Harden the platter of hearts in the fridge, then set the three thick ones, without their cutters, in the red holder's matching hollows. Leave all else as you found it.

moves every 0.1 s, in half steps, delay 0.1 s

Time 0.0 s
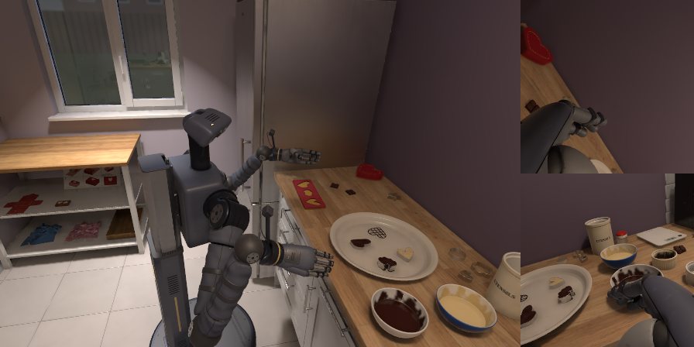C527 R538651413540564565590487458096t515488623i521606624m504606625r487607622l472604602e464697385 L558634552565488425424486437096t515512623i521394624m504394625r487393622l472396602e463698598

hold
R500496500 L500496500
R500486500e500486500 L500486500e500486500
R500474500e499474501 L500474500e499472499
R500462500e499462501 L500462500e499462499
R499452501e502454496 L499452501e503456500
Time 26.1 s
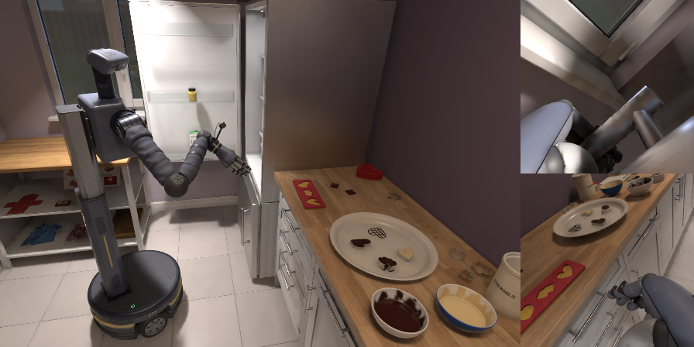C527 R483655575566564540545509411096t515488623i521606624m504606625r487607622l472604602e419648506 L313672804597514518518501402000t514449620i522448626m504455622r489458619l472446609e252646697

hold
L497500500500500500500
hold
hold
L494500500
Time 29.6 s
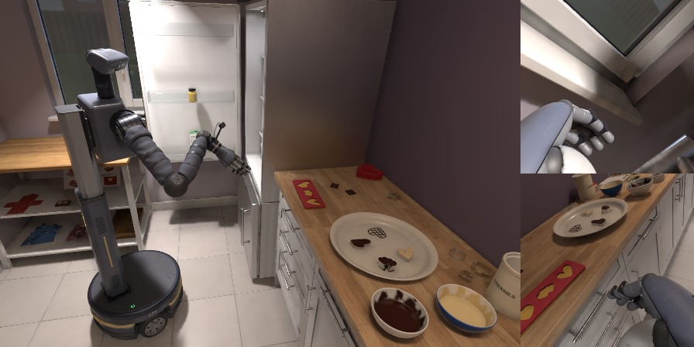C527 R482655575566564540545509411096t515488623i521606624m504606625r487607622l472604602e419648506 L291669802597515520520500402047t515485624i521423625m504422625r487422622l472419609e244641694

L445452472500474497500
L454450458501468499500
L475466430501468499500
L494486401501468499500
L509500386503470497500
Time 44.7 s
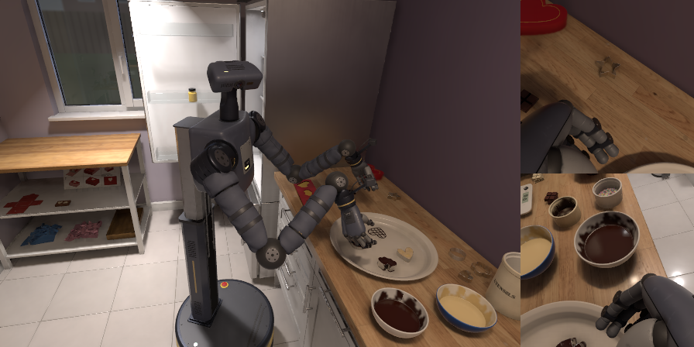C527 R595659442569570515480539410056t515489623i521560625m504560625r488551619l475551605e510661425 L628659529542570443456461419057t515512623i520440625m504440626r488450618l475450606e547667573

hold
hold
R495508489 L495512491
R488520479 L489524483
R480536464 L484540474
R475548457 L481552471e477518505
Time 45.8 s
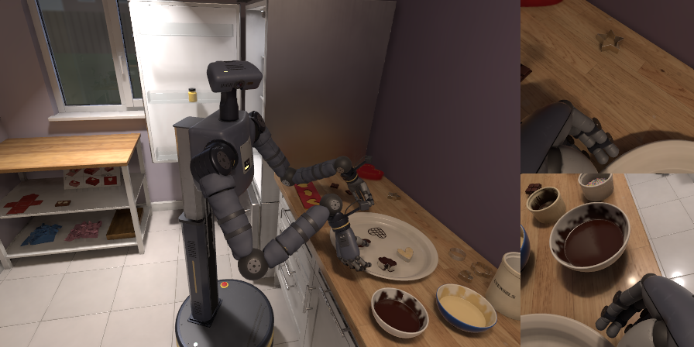C527 R590676433569570515480539410057t515488623i521559625m504560625r488550618l475551605e496667420 L624677523542570443456461419057t515512623i521440625m504440626r488450618l475450606e540673576

R513554496 L514548492e492506497
R523536495 L523530486
R534518492 L531514484
R541506491 L534506481
R538506494e528488506 L533506479e527480488
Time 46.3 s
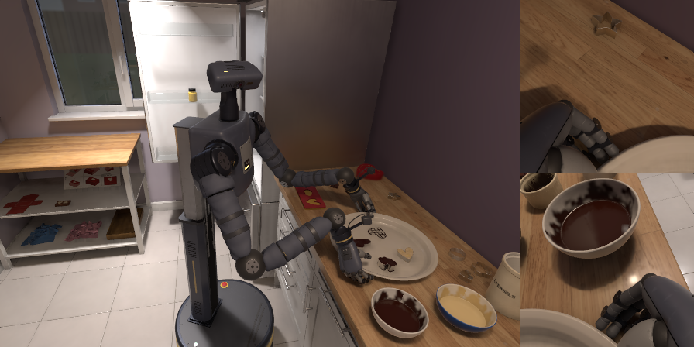C527 R595687432569570515480539410057t515488623i521559625m504560625r488550618l475551605e496669422 L629687520542570443456461419057t515512623i521440625m504440626r488450618l475450606e539673574

R533502496e525488503 L526502481e528478498
R525502503 L517500483e523482498
R523500506 L510502485e518486496
R518500505 L509502486e514488497
R510500502 L506500492e510492499
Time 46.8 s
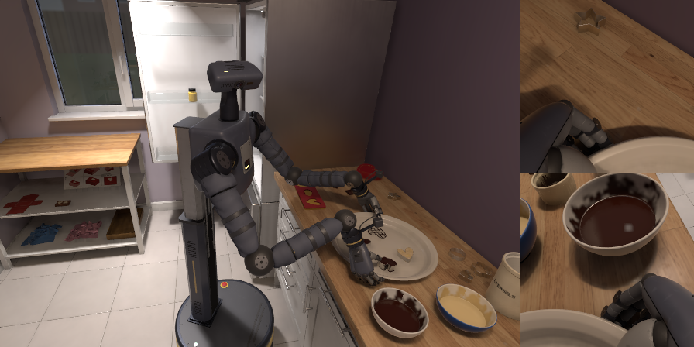C527 R604688432569570515480539410057t515488623i521559625m504560625r488550618l475551605e503666424 L636689515542570443456461419057t515512623i521440625m504440626r488450618l475450606e546668572

hold
hold
hold
hold
Lt500494502i500508499m500508498
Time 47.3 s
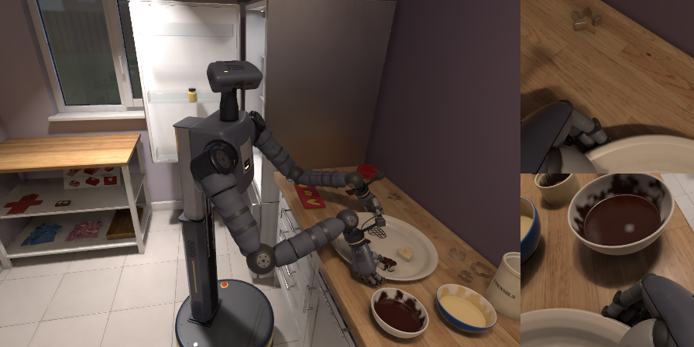C527 R605688432569570515480539410057t515488623i521560625m504560625r488550618l475551605e503666425 L636688514542570443456461419057t515512623i521440625m504440626r488450618l475450606e546668572

Lt500478502i500517493m501519489
L500500500t499467502i500501499
Lt500452498i500495501m501511491
Ri500498500 Lt503453491i500496503m501503495
Ri500497500r500498499 Lt505463490i499513493m500508491
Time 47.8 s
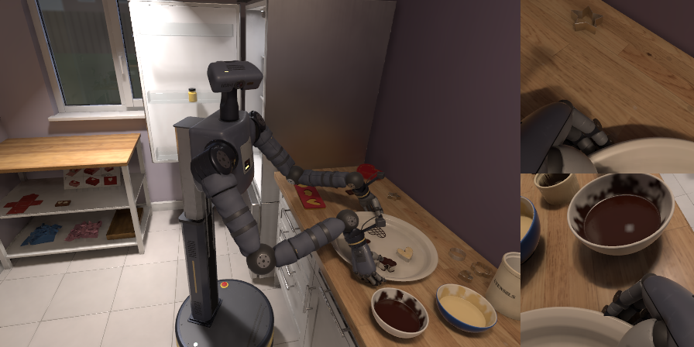C527 R605688431569571515480539410057t515488623i521561626m504560625r488551619l475551605e503666425 L637689514542570443456461419007t515471625i521443625m505456617r488450618l475450606e546668572

Ri500496499 Lt506465485i499514494m499512488
Ri500496499r500499500 Lt507457475
Ri500497498 Lt507456472i500513492
Rr500501500 Lt506458473i499515491
Ri500500499 Lt505460474i500517490
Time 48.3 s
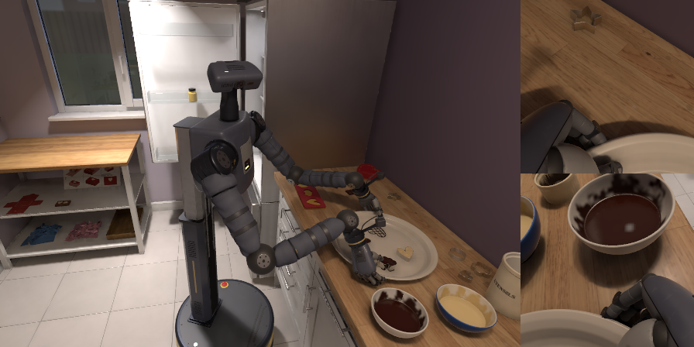C527 R605688432569570515480539410056t515488623i521558625m504560625r488549618l475551605e503666425 L636689514542570443455461419000t517460623i518448623m505450617r488450618l475450606e546668572

Ri499502500 Lm500517488
Ri499504501
Ri499505502
Ri500501501 L499498501
Ri501499500 L499496501
Ri501497500
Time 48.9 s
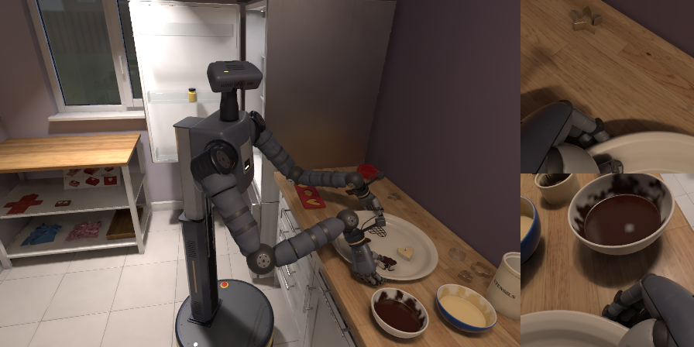C527 R605688432569570515480539410058t515488623i520562626m504560625r488550618l475551605e503666425 L636689514542570443455461419000t518460623i523447623m505450617r488450618l475450606e546668572

hold
Ri500499500
hold
Rt500520501i499485493m501483489
Rt499532502i499484493m501481489
Rt500547501i500501501m500484489
Rt503546493i501506503m500499500
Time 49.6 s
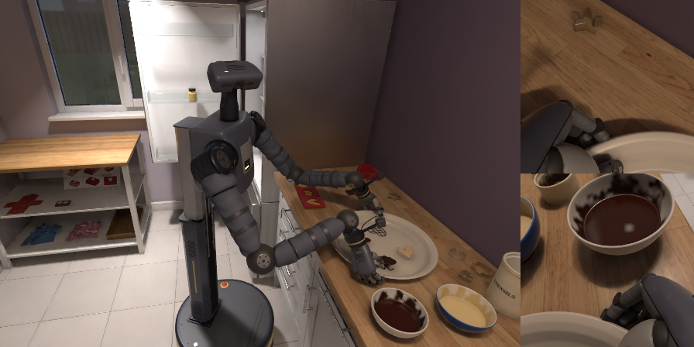C527 R605689431569571515479539410029t515505625i520551622m505547618r488550618l475551605e503666425 L637688514542570443456461419000t518460623i523447623m505450617r488450618l475450606e546668572

Rt505540491i500491494m500492491
Rt506535485i500488494m500490489
Rt507542476i499485492
Rt506544471i498480489
Rt505543472i497479488
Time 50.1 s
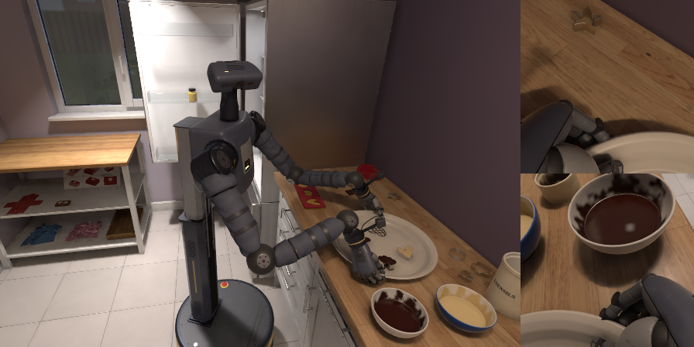C527 R605688432569570515480539410000t517538624i523554623m505549617r488550618l475551605e503666425 L636688514542570443455461419000t518460623i523447623m505450617r488450618l475450606e546668572

Rm501485488
Rt504540474
hold
hold
R499492499499502499500 L499492501500500497500
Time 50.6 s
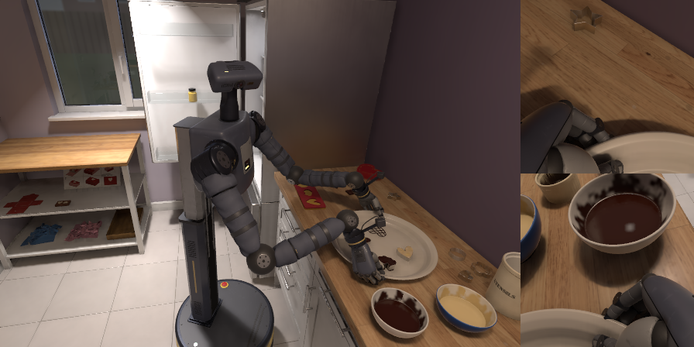C527 R605688432569570516480539410000t517540623i520554623m504550617r488550618l475551605e503666425 L636688514542570443455461419000t518460623i523447623m505450617r488450618l475450606e546668572

R497486500497502494500 L497486503497500494500
R497484500496500493500 L497484503496498493500
R497486500497500494500 L497484503497498494500
L499488501499500496500
R499494499
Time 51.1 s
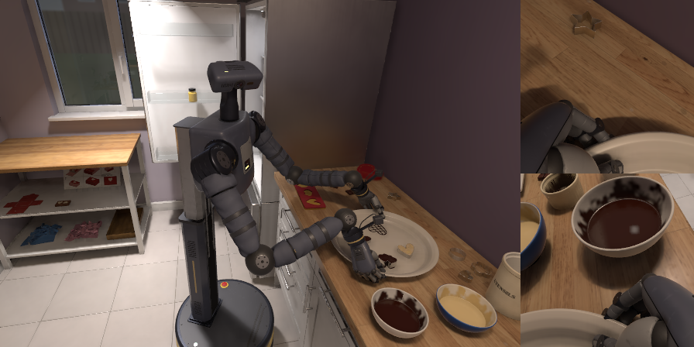C527 R605686432572568515482539410000t517540623i520554623m504550617r488550618l475551605e502667424 L636686514545568442454461420000t518460623i523447623m505450617r488450618l475450606e545668573

hold
hold
R499494499500502503500 L500494503503498503500
R499490499501502507500 L500488503503500506500
R499484499503500509500 L501484501503500509500
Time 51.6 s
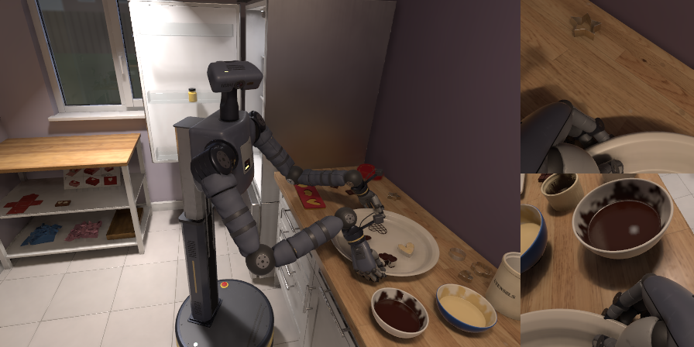C527 R605685432572568515481539410000t517540623i520554623m504550617r488550618l475551605e503666424 L636685514544568442454462420000t518460623i523447623m505450617r488450618l475450606e546668572

R499482499503500511500 L501484501504498510500
R499482499503502511500 L501482501504500510500
R499486499503502509500 L499486501503500509500
hold
R499496499500500503500 L499494501501500501500
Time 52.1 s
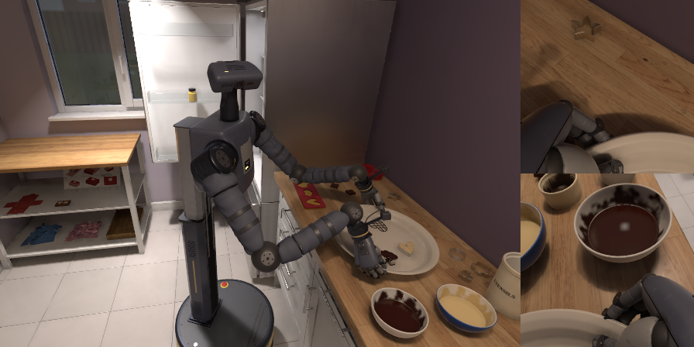C527 R605682432566573517478540411000t517540623i520554623m504550617r488550618l475551605e507664425 L636682514539573444457460419000t518460623i523447623m505450617r488450618l475450606e549665570

hold
hold
R497498500
R497492500e500492497 L499492501e500492503
R497480500e500480497 L497480503e501480504
R497468500e501468499 L499468501e500468503
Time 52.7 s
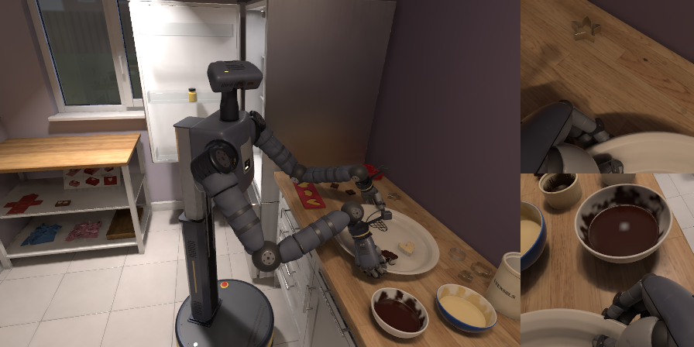C527 R605681432565574517478540411000t517540623i520554623m504550617r488550618l475551605e507663425 L636681514538574444457460419000t518460623i523447623m505450617r488450618l475450606e550664570

R497458500e500460500 L500456503e500460500
R497448500e503454500 L499446501e501454499
R499442499e504452499 L497442503e503452500
R499448499e503454500 L499448501e503456500
R499454499e501458501 L500454503e501458499
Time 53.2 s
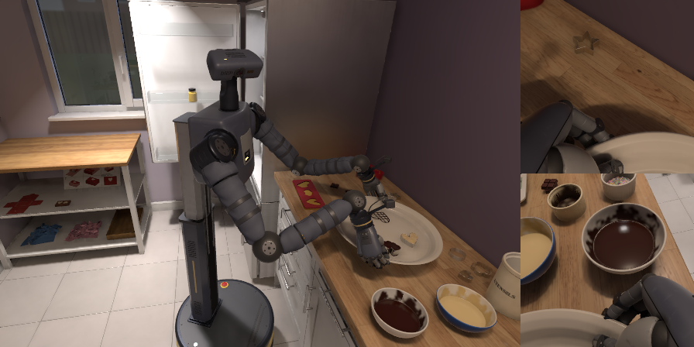C527 R605669432565574517478540411000t517540623i520554623m504550617r488550618l475551605e508652424 L636669514538574444457460419000t518460623i523447623m505450617r488450618l475450606e550653570

R497456500e500458500 L500456503e500458500
R497456500e500456500 L500456503e500458500
R499456499e500456500 L499456501e500458500
R499456499e500458500 L497456503e500458500
R499456499e500458500 L497456503e501458501
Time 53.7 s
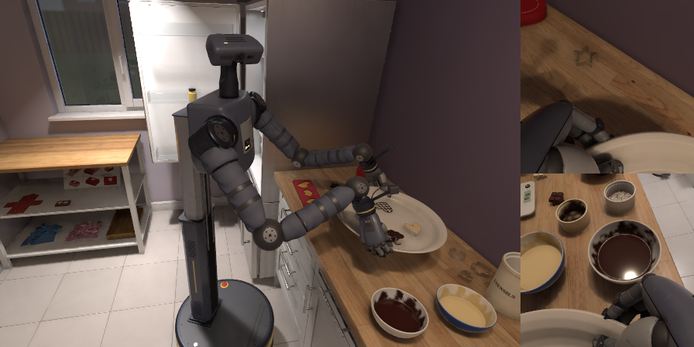C527 R605658432565574517478540411000t517540623i520554623m504550617r488550618l475551605e508641424 L636658514538574444457460419000t518460623i523447623m505450617r488450618l475450606e551642569

R497458500e500458500 L500458503e501458501
R497460500e500458500 L500460503e500458500
R499458499e500458500 L499458501e500458500
R499456499e500458500 L499456501e500458500
R499456499e500458500 L499456501e500458500
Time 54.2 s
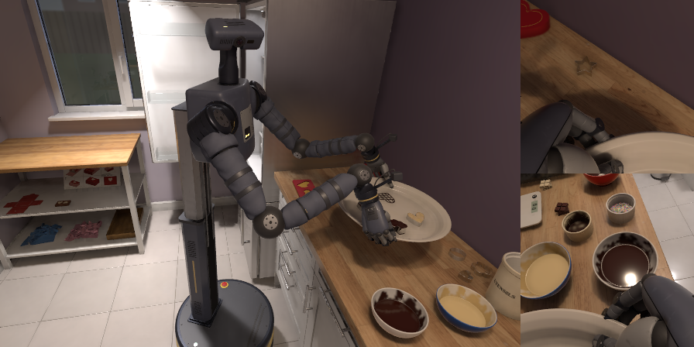C527 R605647432565574517478540411000t517540623i520554623m504550617r488550618l475551605e508630424 L636647514538574444457460419000t518460623i523447623m505450617r488450618l475450606e550631570

R497464500e497460500 L499464501e499460501
R497474500e497466500 L499474501e497466503
hold
hold
hold
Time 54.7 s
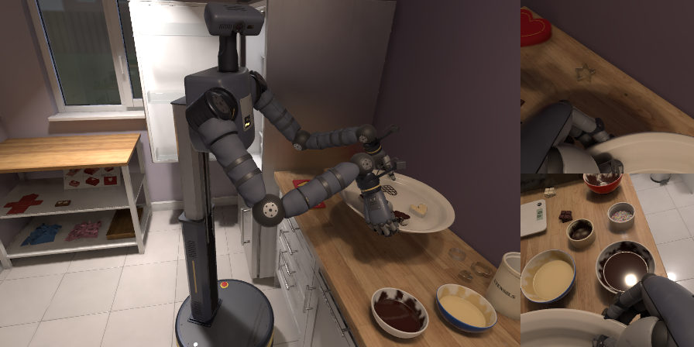C527 R605639432566574517478540411000t517540623i520554623m504550617r488550618l475551605e507621424 L636639514538574444457460419000t518460623i523447623m505450617r488450618l475450606e550622570

L500494503
hold
R497494500
R503482497 L503484500
R509466495499502499500 L510466499
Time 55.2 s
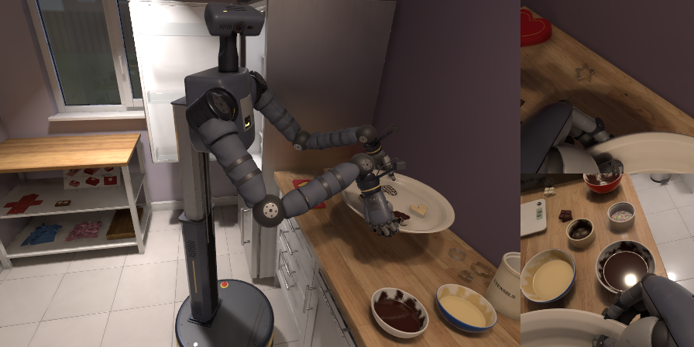C527 R605639432565574517478540411000t517540623i520554623m504550617r488550618l475551605e508620424 L636639514538574444457460419000t518460623i523447623m505450617r488450618l475450606e550621570

R516448490 L519446493499500499500e530468499
R521432488497502497500 L524432491499500496500e538456502
R524422488497502497500 L528422492e538452494
R523420489497502497500 L527420493497500497500e534454484
R521420488497502497500 L526420492497500497500e533452485
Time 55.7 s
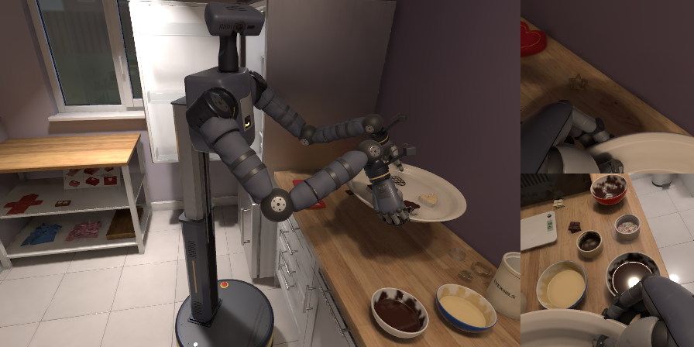C527 R610626430567572516478540411000t517540623i520554623m504550617r488550618l475551605e514615424 L642626511539573444456461419000t518460623i523447623m505450617r488450618l475450606e557613569

R523420486499502496500 L526420492499500496500e535444494
R523420486499502496500 L528420492e535440494
R523422486497502497500 L527422493499498496500e530444488
R519434488 L523434495
R513450490499502499500 L517448498
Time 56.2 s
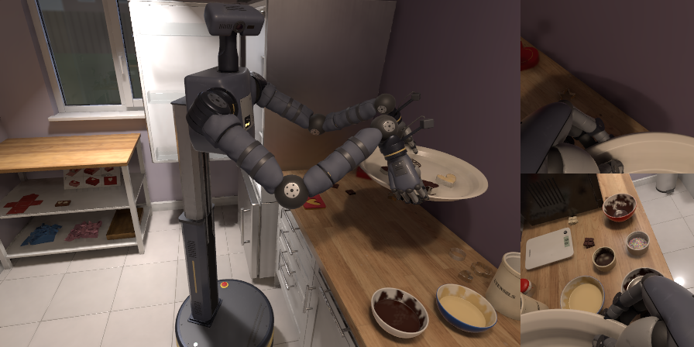C527 R617606427569570515479539411000t517540623i520554623m504550617r488550618l475551605e523604424 L649606508541571442455461420000t518460623i523448623m505450617r488450618l475450606e566600565

R504470493499502499500 L510470502499500499500
L503486503
hold
hold
hold
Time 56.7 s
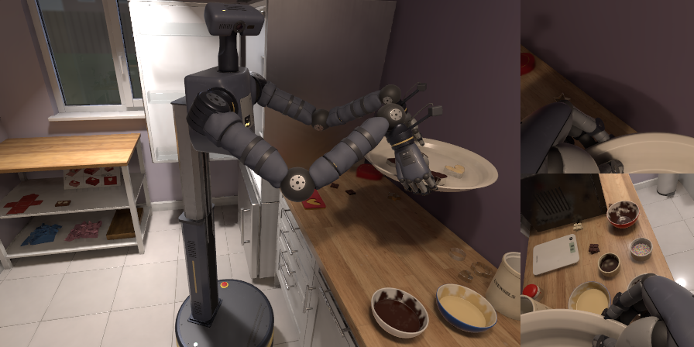C527 R619599426570570514479539410000t517540623i520554623m504550617r488550618l475551605e526599425 L651599507542570442454461420000t518460623i523448623m505450617r488450618l475450606e568595563

Le491516479
Le484524460
L498498504e481526454
Le481520452
Le478518451
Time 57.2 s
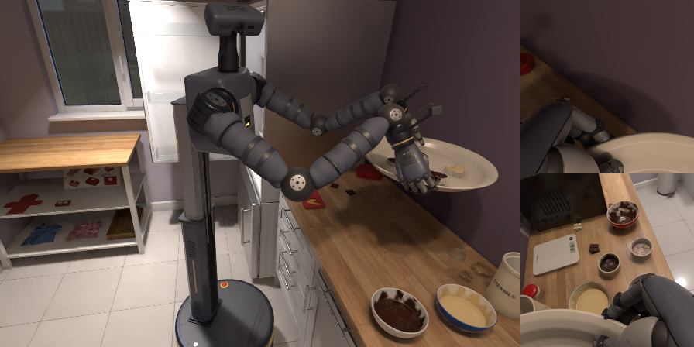C527 R619599426570570514479539410000t516540623i520554623m504550617r488550618l475551605e526599425 L651599507541570442454460420000t518460623i523448623m505451617r488450618l475450606e565599556

Le480512456
R497498497
hold
hold
hold
Re505516523
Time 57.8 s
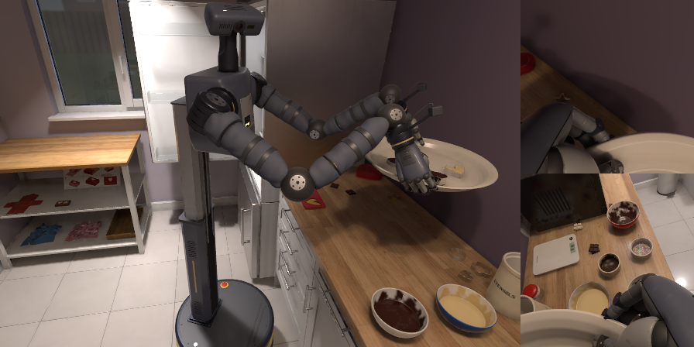C527 R619599426570570514479539411000t516540623i520554623m504550617r488550618l475551605e526599425 L651599507541570442454460420000t518460623i523448623m505451617r488450618l475450606e562601548

Re509530547
Re510532560
Re510526562
Re509522564
Re510518565
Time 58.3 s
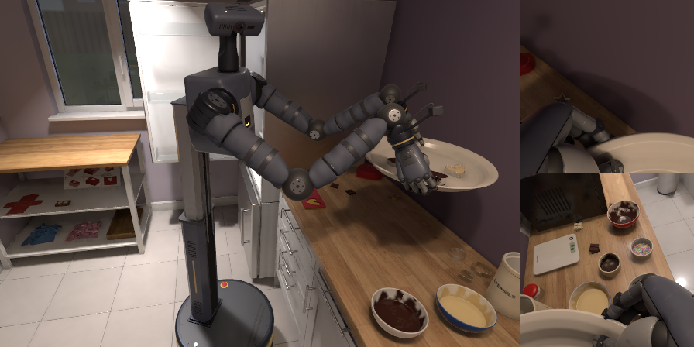C527 R619599426570570515479540411000t516540623i520554623m504550617r488550618l475551605e528605436 L652599507542570442454461420000t518460623i523448623m505451617r488450618l475450606e562601548

Re510512560
hold
hold
hold
B499500500
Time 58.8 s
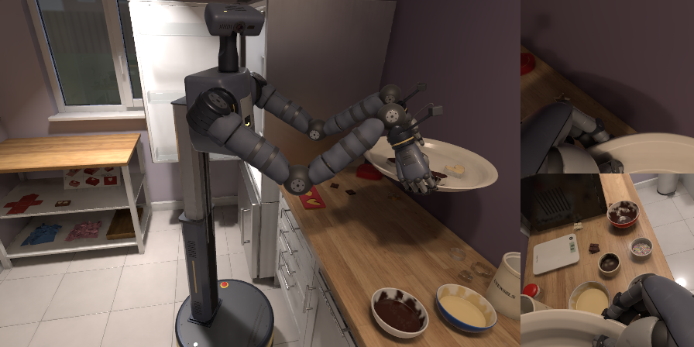C527 R619599426570570514479539411000t516540623i520554623m504550617r488550618l475551605e530608447 L652599508542570442454460420000t518460623i523448623m505451617r488450618l475450606e562602548

B495500500
B490500499
B484500499
B478500499
B472500499
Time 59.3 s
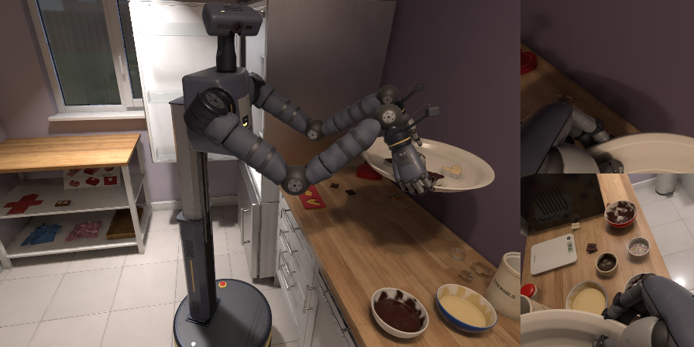C527 R615599427570570514479539411000t516540623i520554623m504550617r488550618l475551605e523608449 L647599508541570442454460420000t518460623i523448623m505451617r488450618l475450606e555601550

B467500499
B462500499
L497496506 B457500499
B452500498
B447500498
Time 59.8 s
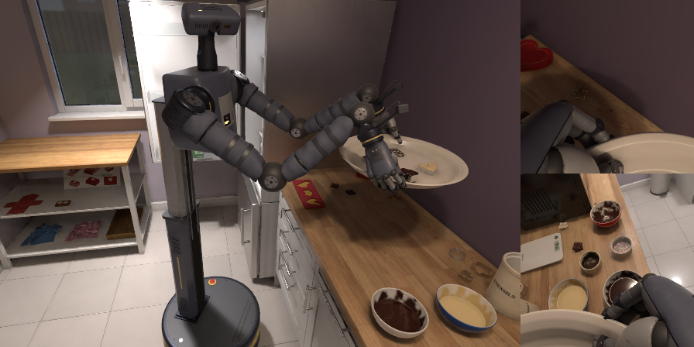C527 R598599431570570514478539411000t516540623i520554623m504550617r488550618l475551605e508608453 L630599512541570442454460420000t518460623i523448623m505451617r488450618l475450606e540601554

B443500498
B440500498
B437500498
B434500498
B431500497
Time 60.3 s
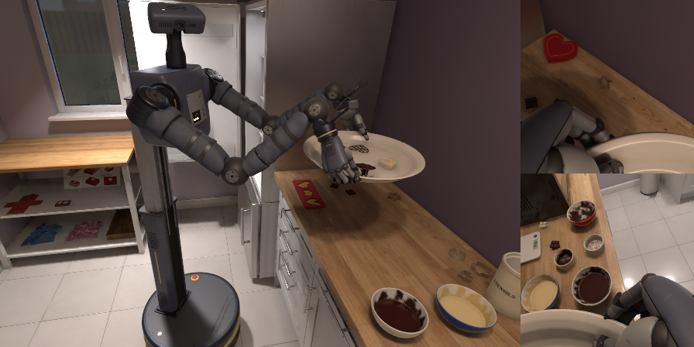C527 R564599439570570513478539411000t516540623i520554623m504550617r488550618l475551605e471608463 L597599521541570441453460421000t518460623i523448623m505451617r488450618l475450606e504602563

B429500497
B427500497
B426500498
B425500497
B424500497
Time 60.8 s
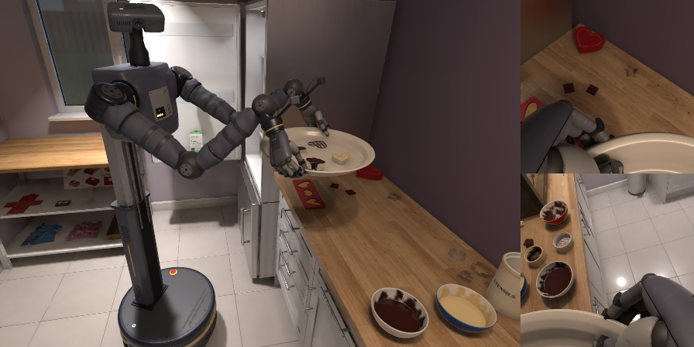C527 R530599448570570513477539411000t516540623i520554623m504550617r488550618l475551605e440608471 L563599529540570441453460421000t518460623i523448623m505451617r488450618l475450606e474602571

B424500497
B425500498
B427500497
B428501497
B430501497
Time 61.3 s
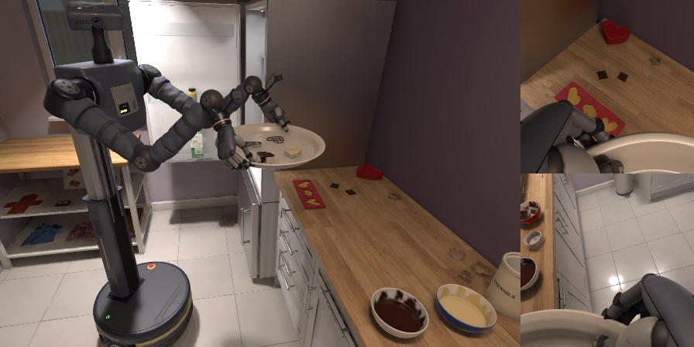C527 R490599459570570512476539411000t516540623i520554623m504550617r488550618l475551605e401608482 L524599539540570440452461422000t518460623i523448623m505451617r488450618l475450606e436602582

B432500499
B435500501
B438500499
B442500498
B446500498
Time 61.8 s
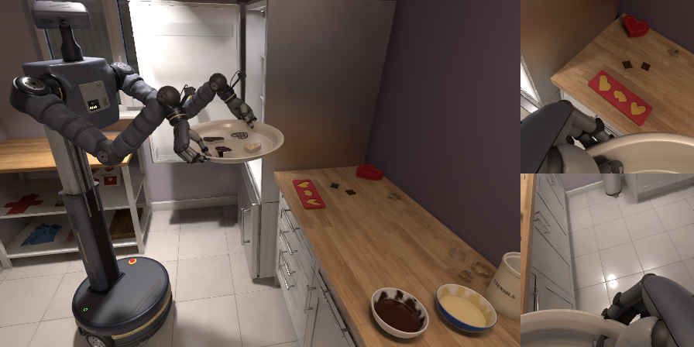C527 R455599468571570512476539411000t516540623i520554623m504550617r488550618l475551605e366608493 L490599548539570440451461422000t518460623i523448623m505451617r488450618l475450606e402602592

B450500498
B454500498
B459500498
B464500499
B469500499
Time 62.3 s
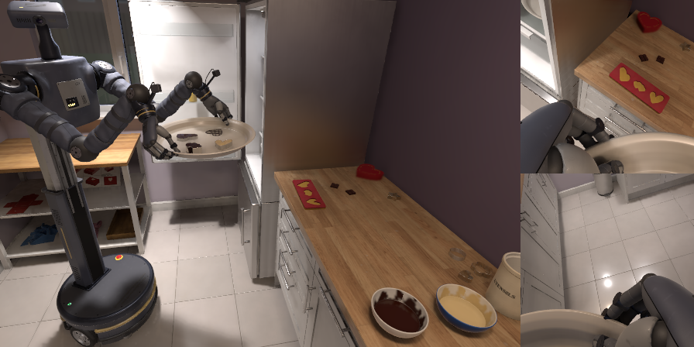C527 R429599475571570511475539412000t516540623i520554623m504550617r488550618l475551605e341608500 L465599555539570440451461422000t518460623i523448623m505451617r488450618l475450606e377602600

B475500499
B481500499
B487500500
B492500500
B497500502
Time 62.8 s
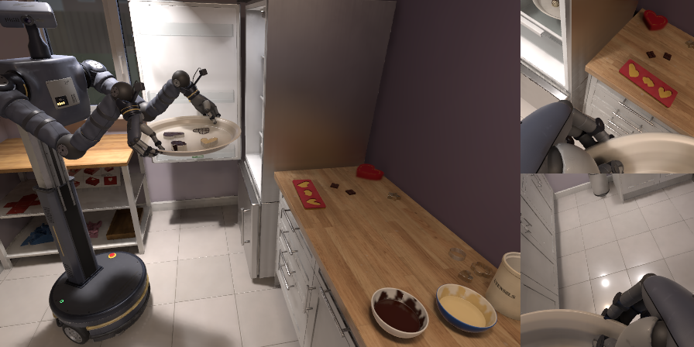C527 R416599479571570511475539412000t516540623i520554623m504550617r488550618l475551605e328608504 L452599558539570440451461422000t518460623i523448623m505451617r488450618l475450606e365602603

B500500509
B501500519
R500498500 L503498509 B500500531
B500500542
B500500552
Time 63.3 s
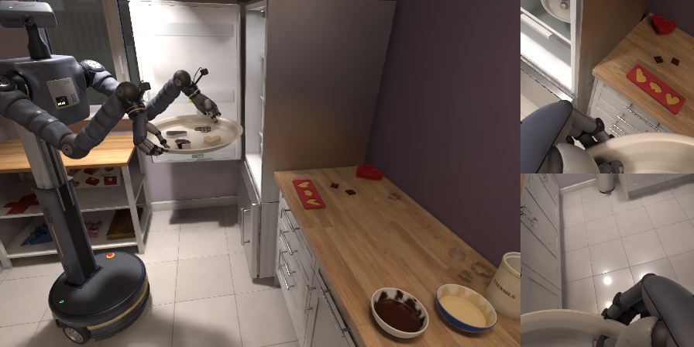C527 R423599488570570516480540410000t516540623i520554623m504550617r488550618l475551605e334608510 L454599570543570443456461419000t518460623i523448623m505451617r488450618l475450606e363602612

R496494504 L498496513 B500500560
B499500567
R499496499 B499500572
L496496507 B500500576
R496496498 L496496507 B500500579
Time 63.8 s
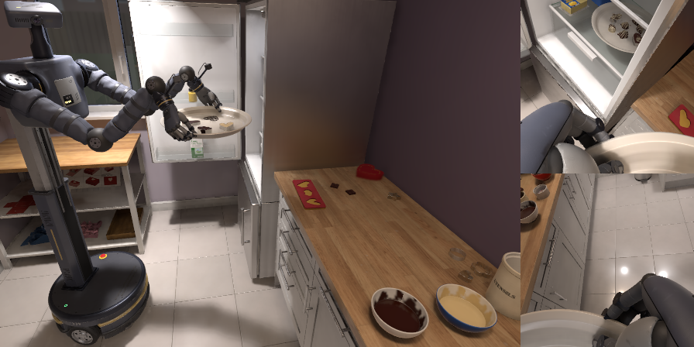C527 R439599525565570530500539408000t516540623i520554623m504550617r488550618l475551605e347608525 L452599612554570453474461412000t518460623i523448623m505451617r488450618l475450606e354602631

B500500581
B500500580
R496496496499500499500 B500500578
R496496496 B499500573
B499500568
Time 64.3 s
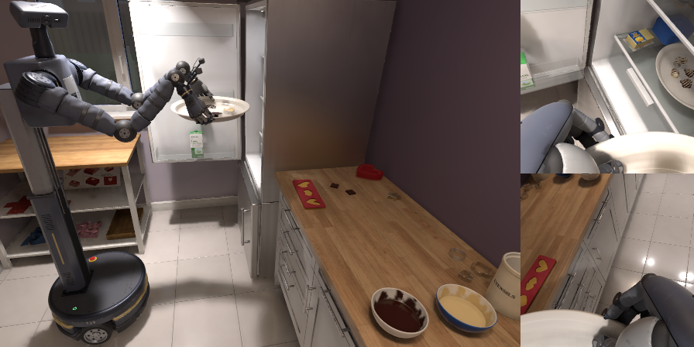C527 R448599580553570548527539412000t516540623i520554623m504550617r488550618l475551605e359608552 L434599666565570470501460408000t518460623i523448623m505451617r488450618l475450606e336602656

B500500561
R497496491 B500500553
B500500543
R503498492 L499498499 B500500533
R502498490 B500500522
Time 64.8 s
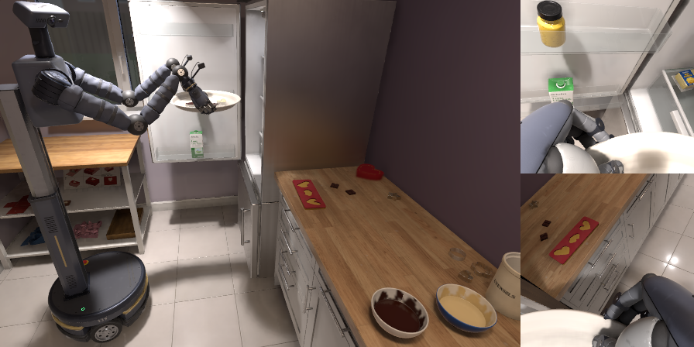C527 R443599620542570558546539420000t516540623i520554623m504550617r488550618l475551605e363608574 L411599701570570485520460411000t518460623i523448623m505451617r488450618l475450606e318602670

L500496497 B500500510
R502496487 L500496497 B504500503
B512500502
B524500504
R507504502 B535500506
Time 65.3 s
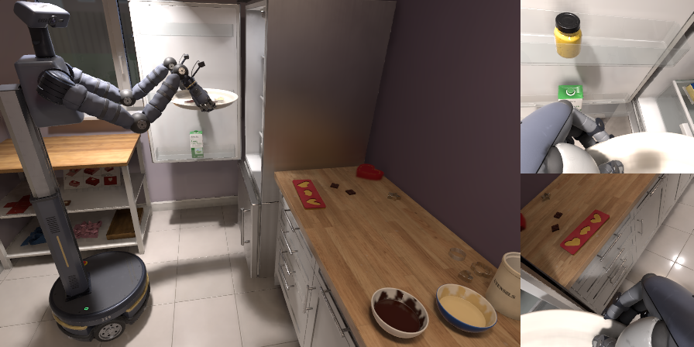C527 R442598627540569560549539422000t516540623i520554623m504550617r488550618l475551605e365608579 L407598707571570488524461411000t518460623i523448623m505451617r488450618l475450606e316602673

B544501509
B551501511
B556501510
B559501509
B560501511
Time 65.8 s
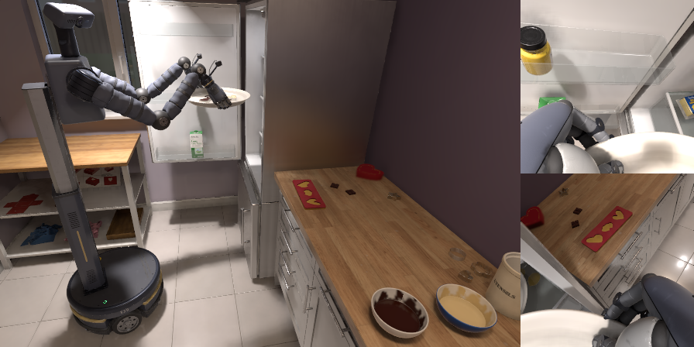C527 R462599646537570561552539424000t516540623i520554623m504550617r488550618l475551605e385608594 L425599725571570491527460412000t518460623i523448623m505451617r488450618l475450606e334602687

B558501511
B554501510
B548500508
R496494493499502499500 B541500506
B531500506
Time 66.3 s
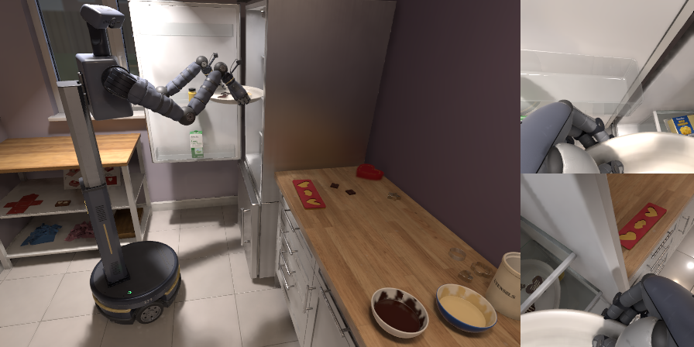C527 R486600669535570562554539426000t516540623i520554623m504550617r488550618l475551605e411608614 L445600747571570493531460413000t518460623i523448623m505451617r488450618l475450606e355602705

B520500505
B509500502
hold
hold
hold
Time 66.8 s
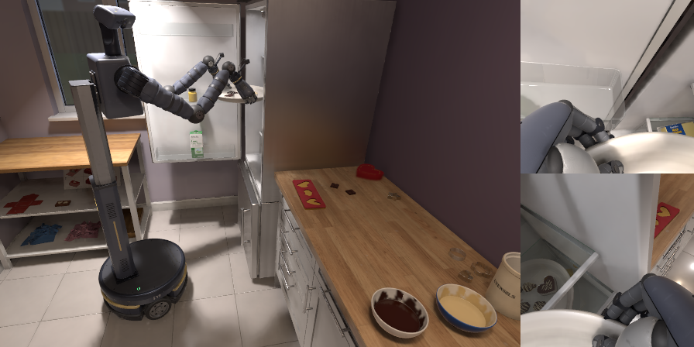C527 R493599676534570563555539426000t516540623i520554623m504550617r488550618l475551605e418608621 L452599753571570494532460414000t518460623i523448623m505451617r488450618l475450606e362601710

R502498496
hold
hold
hold
hold
